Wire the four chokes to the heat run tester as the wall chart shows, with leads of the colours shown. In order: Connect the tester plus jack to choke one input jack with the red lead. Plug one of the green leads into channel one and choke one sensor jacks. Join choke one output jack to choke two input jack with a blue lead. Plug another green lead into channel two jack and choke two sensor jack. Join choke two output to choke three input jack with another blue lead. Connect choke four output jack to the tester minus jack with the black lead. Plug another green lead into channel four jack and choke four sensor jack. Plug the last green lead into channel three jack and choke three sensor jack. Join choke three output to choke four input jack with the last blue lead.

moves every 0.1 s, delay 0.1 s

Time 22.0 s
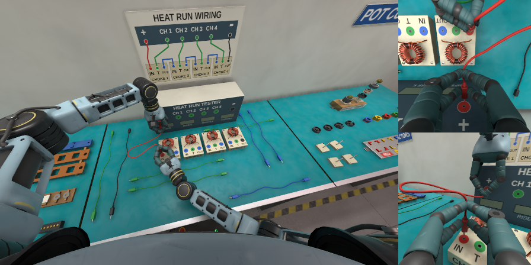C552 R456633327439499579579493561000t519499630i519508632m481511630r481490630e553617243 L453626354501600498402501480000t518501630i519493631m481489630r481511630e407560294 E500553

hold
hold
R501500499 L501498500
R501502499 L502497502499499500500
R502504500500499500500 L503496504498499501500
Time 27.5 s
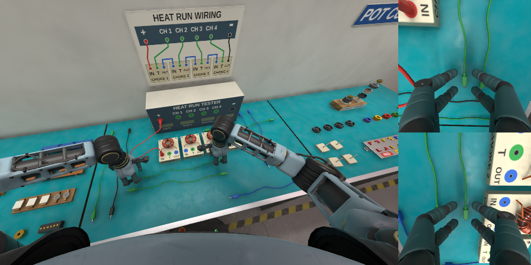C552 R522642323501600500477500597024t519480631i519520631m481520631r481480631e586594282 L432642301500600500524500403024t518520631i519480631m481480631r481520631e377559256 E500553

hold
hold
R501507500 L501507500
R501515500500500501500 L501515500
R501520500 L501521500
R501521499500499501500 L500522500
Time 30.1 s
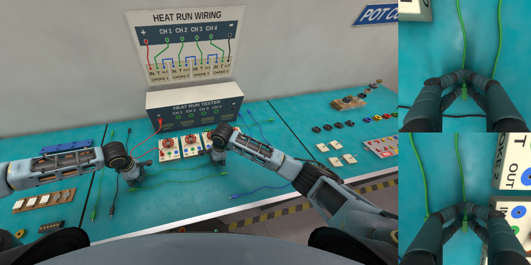C552 R522652323499600500476500597000t519496632i519507631m481512630r481490630e586597280 L432653302500600500524500403000t519502630i519493631m481489630r481511631e379563259 E500553

Rt500536468
Ri500452446r500546453
hold
R501497499 L500497499
R501487499 L500487499
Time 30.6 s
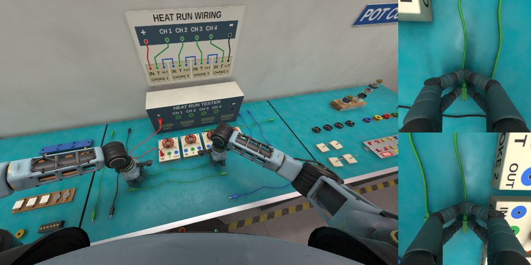C552 R522652323500600500476500597000t519498630i519507631m481511630r481490630e586597280 L432653302500600500524500403000t519502630i519493631m481489630r481510631e379563259 E500553

R499476497500501503500 L505475499499503500500
R496466489501502512500 L515462500496510499500
R492464483503503522500 L526456501494517497500e505490516
R486468482504504530500 L535454503493524497500e509493525
R480474485505505535500 L538455505493527497500e513494531
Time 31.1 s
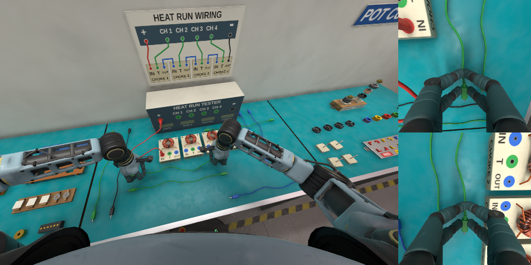C552 R519640319480598503480493598000t519498630i519507631m481511630r481490630e593596275 L439638303502600495508495400000t519502630i519493631m481489630r481510631e380559262 E500553

R474480489505505537500 L538458508495529497500
R469484493507505538500 L535461512497529498500
R466488496508505539500 L533464517499529498500
R465489497510506539500 L531467523501529499500
R464490497511507538500 L531469529503529499500
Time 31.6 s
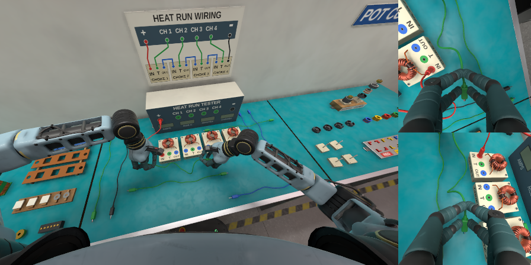C552 R505634317434574514495477597000t519498630i519507631m481511630r481490630e600601260 L453622309501599490467491406000t519502630i519493631m481489630r481510631e387558275 E500553

R463490495513509537500 L530471536504529499500
R462490494514512536500 L530473543505530499500
R462489494514516535500 L528476550505530499500e535490534
R461489495512520533500 L527479555505531499500e537490532
R461490498510523531500 L526485558504530499500e540491530
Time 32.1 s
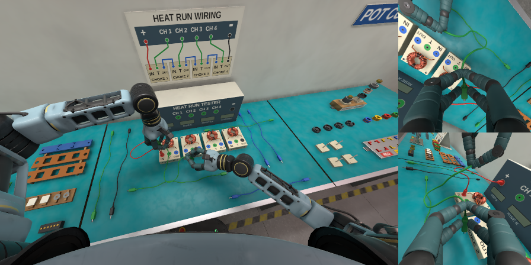C552 R490629315412534534522465591000t519498630i519507631m481511630r481490630e597607247 L463613325499600495434496425000t519502630i519493631m481489630r481510631e397555287 E500553

R461493503506527528500m500453453 L524492559504530499500
R463498509503529526500 L521500556503529499500
R465504516500531524500 L518509551503527499500
R468510521497529521500e439512497 L515519545503525499500
R470517523494522516500e443507506 L512530539503523499500
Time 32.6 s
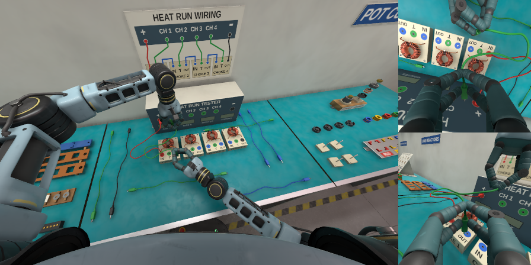C552 R475626320426498567566477572000t519498630i519507631m481511630r481490630e578616236 L473611348500600498409499459000t519502630i519493631m481489630r481510631e414553298 E500553

R472520522491514510500e452503512 L509536532503520499500
R475521518491507505500 L505538522502513500500
R480517513492503502500 L501532513501506500500
R487511506495501501500 L499521505
R494504502
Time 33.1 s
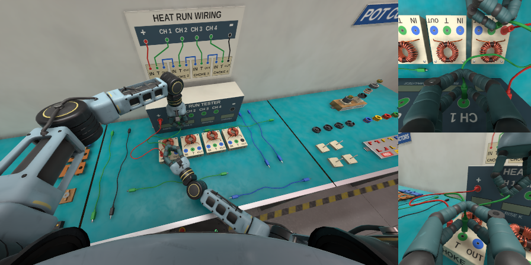C552 R465635328438498579579494561000t519498630i519507631m481511630r481490630e558618240 L476625359500600499402500479000t519502630i519493631m481489630r481510631e427560302 E500553

L499503499
hold
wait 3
L500499499
hold
L500499499
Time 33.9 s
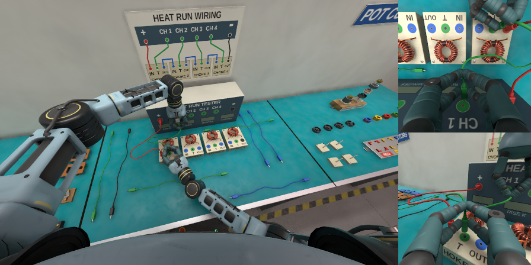C552 R464635329438499579579494561000t519498630i519507631m481511630r481490630e558618241 L475626360500600499402500479000t519502630i519493631m481489630r481510631e426560302 E500553

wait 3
R501500499 L501499500
R501501499 L501498502501500500500
R502502499501499501500 L502498504502500500500
R502503499 L502498505
R502505499 L501499505
R501506499501500500500 L500499506
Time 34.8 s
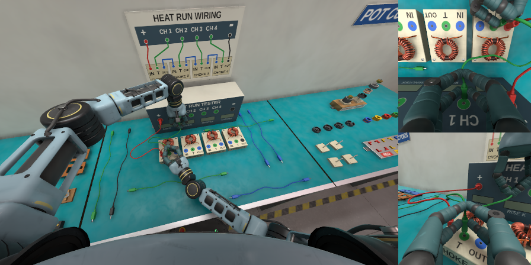C552 R464636329438498578578494562000t519498630i519507631m481511630r481490630e559618243 L476626361500600501402500479000t519502630i519493631m481489630r481510631e428560302 E500553

R500506499 L499499506
R500507499 L499500506
R500507500 L499500507
R500507501 L498500508
R500508500 L498500508
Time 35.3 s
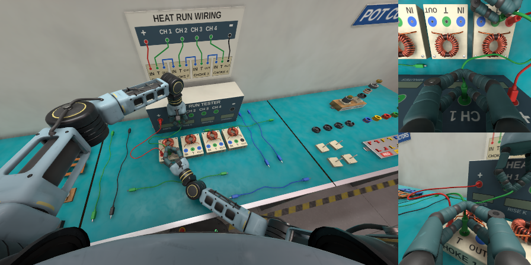C552 R464638329438497578578494562000t519498630i519507631m481511630r481489630e559618245 L475626364500600501402500479000t519502630i519493631m481489630r481511631e430560303 E500553

R500508501 L497500510t500466470
R500507501 L497501510
L497501510
hold
hold
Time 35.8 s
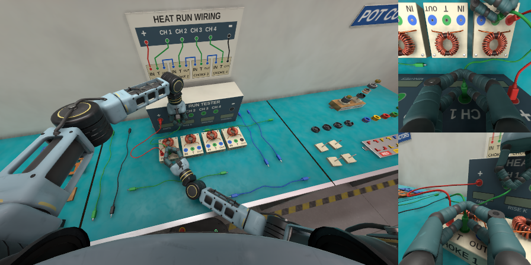C552 R464640330438497578578494562000t519498630i519507631m481511630r481490630e559618248 L475626366500600501402500479000t518501629i519493631m481489630r481511631e432561305 E500553

hold
R501502500 L499500503
R501500498t500530476i500456457m500457463r500542463 L500499499t500471477i500543458m500544461r500456460
Rt500511492i500476483m500475486r500524486 L500498499t500491492i500523484m500524485r500475485
R501500498t500489500i500503498m500500499r500499499 Lt500513501i500495499m500498499r500502499
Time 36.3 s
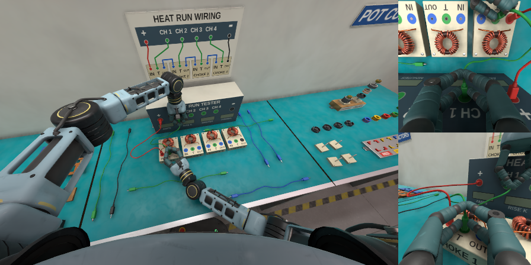C552 R464640329438497578578494562000t519498630i519507631m481511630r481489630e559618246 L475626365500600501402500479000t518502629i519493631m481489630r481511631e431560304 E500553

Rt500484501i500511500m500507501r500493501 Lt501518502i500487501m500491501r500509501
R502499497m500507501r500492501 L500496499t501519502m500490500r500510500
R507497491m500507501r500493501 L500488498t500510501m500491501r500509500
R513494482500499500500m500503501r500497501 L501478495t500502500i500495500m500497500r500503500
R520490472499495499500m500501500 L504467490500499501500i500498500
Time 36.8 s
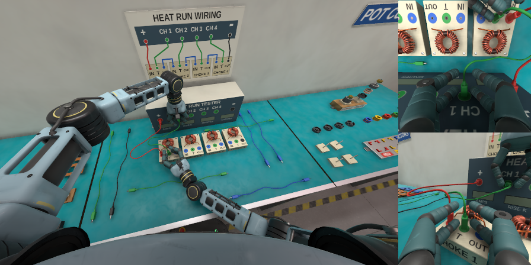C552 R465640327438498578578494562017t519482631i519516631m481518631r481482631e560618244 L475624365500600501402500479024t519522631i519482631m481480631r481520631e430560302 E500553

R526486465498489498500m500499500r500501500 L507461485499497501500m500501500e494482501
R530487466494480494500 L508464481498496501500e494482501
R534490470490472491500t500498500i500503500m500501500r500499500 L509472479498495501500m500501500
R538494479485468488500 L508483480498494501500
R542497488481469486500i500502500e552482516 L507492482499493500500
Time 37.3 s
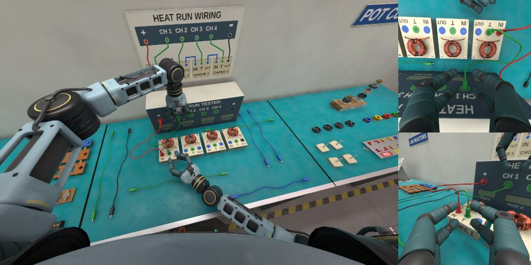C552 R477636315422509561561495579022t519481631i519519631m481519631r481481631e581615235 L478610359499600500403499475024t519520631i519480631m481480631r481521631e426553303 E500553

R545498497477472483500e545480528 L506500483500492500500
R548497504473477480500e540478539 L505504484500492499500
R549494509471483477500 L505507485500492499500
R547492510470489475500 L506508485500492499500
R543492508471495472500 L506507484500492500500
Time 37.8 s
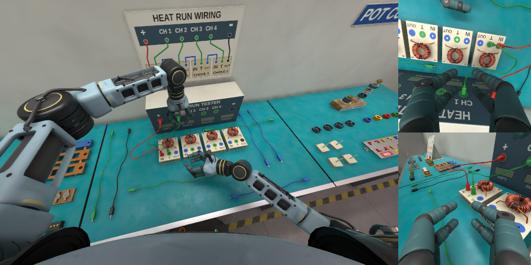C552 R495635313414545522532514594024t519480631i519520631m481520631r481480631e597606248 L480610352500600500407499464024t519520631i519480631m481480631r481520631e422554302 E500553

R538493504472500470500 L506505483500492500500
R532496500475506467500 L505503483500492500500
R526500496479510466500 L505500482500492500500
R521505492483514464500 L505498482500492500500
R517509488487517464500 L504497481500492501500
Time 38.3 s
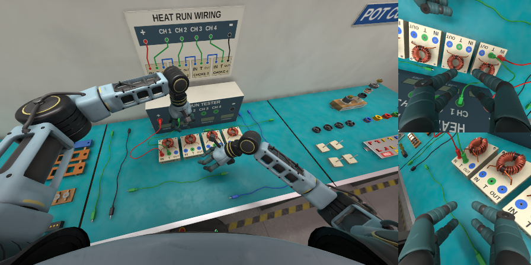C552 R509635313438578502542531585024t519480631i519520631m481520631r481480631e598601261 L482612346499600500411499454024t519520631i519480631m481480631r481520631e421555301 E500553

R514512483491519463500 L504498481500493501500
R512514480494520464500 L503499482500493500500
R511513478496518466500 L503501484500494499500
R509511479498516471500 L503502487500494499500
R506507486499510480500
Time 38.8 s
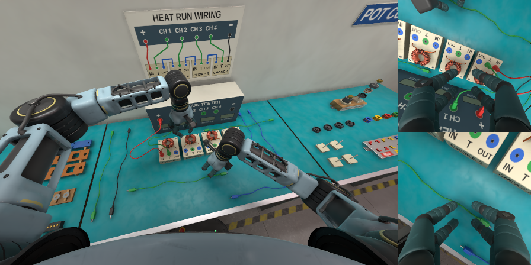C552 R516640306483599499573513567024t519480631i519520631m481520631r481480631e590602270 L484612339499600500416499445024t519520631i519480631m481480631r481520631e419555300 E500553

hold
R502501497 L501500498
hold
hold
hold
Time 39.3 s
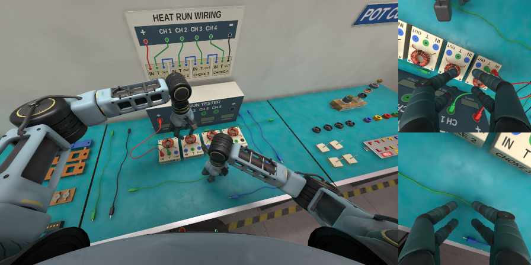C552 R518642303501600499580500560024t519480631i519520631m481520631r481480631e586603272 L485612337499600500418500442024t519520631i519480631m481480631r481520631e419555300 E500553

hold
hold
R499500500
R498500499
hold
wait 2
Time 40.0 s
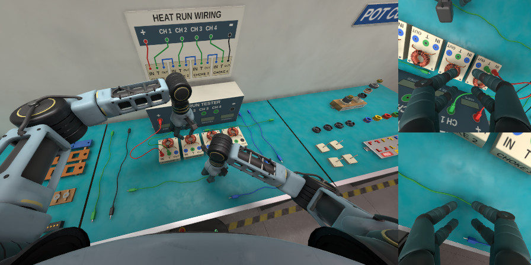C552 R518643303501600499580500560024t519480631i519520631m481520631r481480631e585603272 L485612337499600500418500442024t519520631i519480631m481480631r481520631e419555300 E500553

hold
B502498497
B509493490
B519486479
R503501502 B528478468
B536470459
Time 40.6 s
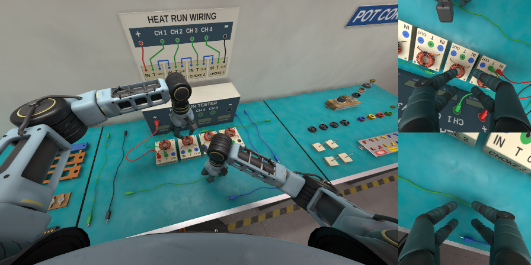C552 R518642304501600500580499560024t519480631i519520631m481520631r481480631e587603274 L486612338500600501418500442024t519520631i519480631m481480631r481520631e420556302 E500553

B542465452
B546462447
B548460444
B549459443
B547460445
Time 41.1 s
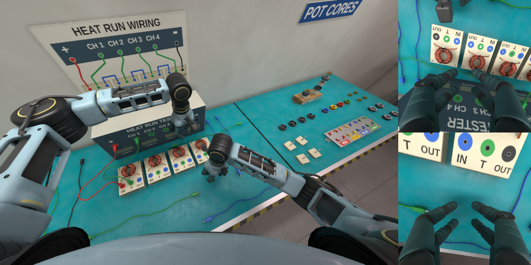C552 R518643303501600499580500560024t519480631i519520631m481520631r481480631e585603271 L485613337499600500418500442024t519520631i519480631m481480631r481520631e419555300 E500553

B544463449
B538468456
B532474464
B523481473
B514489484
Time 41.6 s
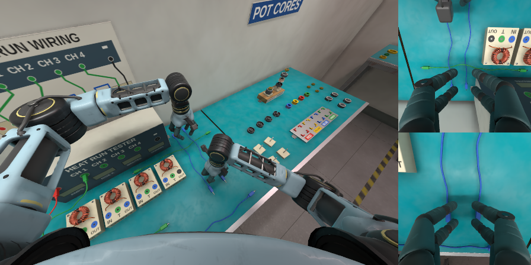C553 R517643302500600499580501560024t519480631i519520631m481520631r481480631e585603271 L485612337499600500418499442024t519520631i519480631m481480631r481520631e419555300 E500553

hold
hold
hold
hold
hold
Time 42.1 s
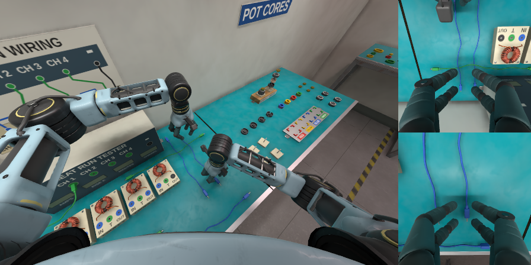C552 R518642303501600499580500560024t519480631i519520631m481520631r481480631e586603272 L485612337499600500418500442024t519520631i519480631m481480631r481520631e419555300 E500553

hold
hold
hold
R503496503505498505500 L496507507
R508493508508497510500 L492516517499500500500
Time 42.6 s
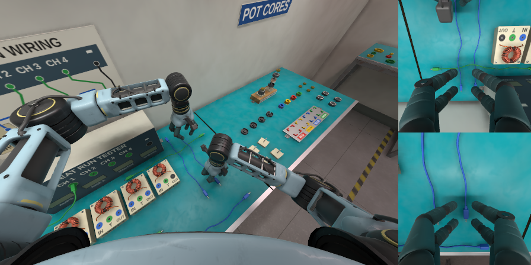C552 R518643303500600499580500560024t519480631i519520631m481520631r481480631e586603271 L485612337499600500418500442024t519520631i519480631m481480631r481520631e419556300 E500553

R512493511507496511500 L485528528
R513496510503497509500 L480535536499499501500
R509497508500499507500 L476541540500499500500
R503497507498501505500 L475544541501499499500
R495498502 L477546540502500499500
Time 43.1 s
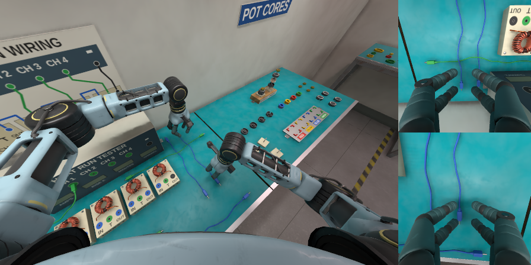C552 R521641307488599505577506563024t519480631i519520631m481520631r481480631e593601268 L479623349499600498419498442024t519520631i519480631m481480631r481520631e421560300 E500553

R490499497499502498500 L480546536
R488503489498502491500 L487538525
R490507485496502486500 L493527513
R494506487496502488500 L497515504
R497503492498501492500
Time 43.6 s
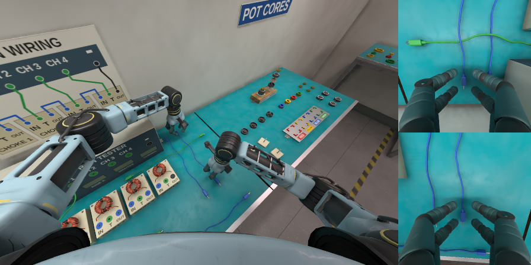C552 R518642305496600501580503561024t519480631i519520631m481520631r481480631e587603271 L472641362500600499419499442024t519520631i519480631m481480631r481520631e430568301 E500553

R499501496
R500500498 L501500499501500500500
hold
hold
R500507500 L501506500
